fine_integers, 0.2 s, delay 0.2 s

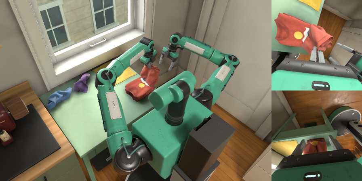R 505 -442 903, 0 35 -94, -100 -1 0, 85. L 528 -313 954, 2 -24 -97, 13 -96 24, 4. Base. Camera -249 470 1912, 51 -44 -74, -64 -77 1
50538,-44218,90336,-20374,20194,3616,8477,52819,-31279,95363,28960,1959,119,403,0,0,0

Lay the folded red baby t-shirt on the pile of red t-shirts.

50541,-44193,90343,-20378,20202,3619,8477,52933,-28935,94614,27799,1556,206,552,17,-9,1
